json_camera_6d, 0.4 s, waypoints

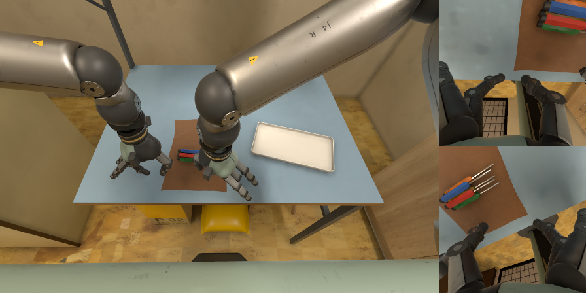R -7 79 556, -2 49 87, 89 41 -20, 81, tips 0 -54 145, 23 103 129, 0 44 147, -23 102 129. L -186 70 559, 3 64 77, 100 1 -4, 28, tips 0 24 145, 23 -103 129, 0 -22 147, -23 -103 129. Base. Camera 576, 0 -57 -82
{"right": {"position": [-0.007, 0.079, 0.556], "rotation": [0.454, -0.774, 0.441, 0.891, 0.406, -0.204], "gripper": 0.081, "thumb": [0.000, -0.054, 0.145], "index": [0.023, 0.103, 0.129], "middle": [0.000, 0.044, 0.147], "ring": [-0.023, 0.102, 0.129]}, "left": {"position": [-0.186, 0.070, 0.559], "rotation": [0.034, -0.771, 0.637, 0.999, 0.009, -0.042], "gripper": 0.028, "thumb": [0.000, 0.024, 0.145], "index": [0.023, -0.103, 0.129], "middle": [0.000, -0.022, 0.147], "ring": [-0.023, -0.103, 0.129]}, "base": [0.000, 0.000, 0.000]}

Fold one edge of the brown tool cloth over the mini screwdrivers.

{"right": {"position": [-0.001, 0.098, 0.552], "rotation": [0.165, -0.853, 0.496, 0.986, 0.157, -0.057], "gripper": 0.052, "thumb": [0.000, -0.041, 0.145], "index": [0.023, 0.102, 0.129], "middle": [0.000, 0.026, 0.147], "ring": [-0.023, 0.102, 0.129]}, "left": {"position": [-0.161, 0.096, 0.555], "rotation": [0.035, -0.746, 0.665, 0.999, 0.004, -0.047], "gripper": 0.028, "thumb": [0.000, 0.024, 0.145], "index": [0.023, -0.103, 0.129], "middle": [0.000, -0.022, 0.146], "ring": [-0.023, -0.103, 0.129]}, "base": [0.000, 0.000, 0.000]}
